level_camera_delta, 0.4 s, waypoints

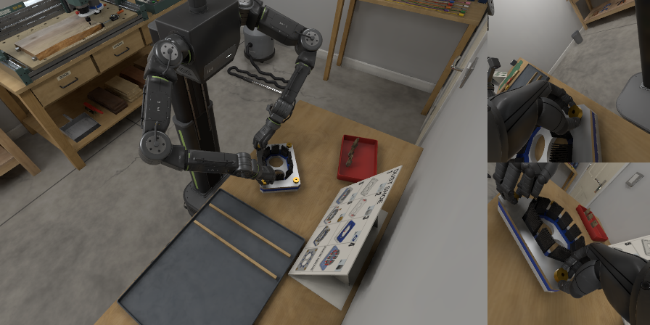R 37 965 681, 0 100 -1, 91 1 41, 13, tips 13 25 104, 21 54 106, 5 48 105, -8 36 47, -19 35 43. L 28 967 874, 0 100 0, 83 0 56, 15, tips 15 -25 104, 21 -55 106, 6 -51 105, -9 -36 47, -18 -35 43. Base. Camera 1873, -4 78 63, 100 5 0

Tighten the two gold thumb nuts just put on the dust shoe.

R497501498501566499487t502518493i497484495m500498500r500500500l500500500 L498499498500538500485t502481493i497514496m499504498r500500500l500500500 B500500500
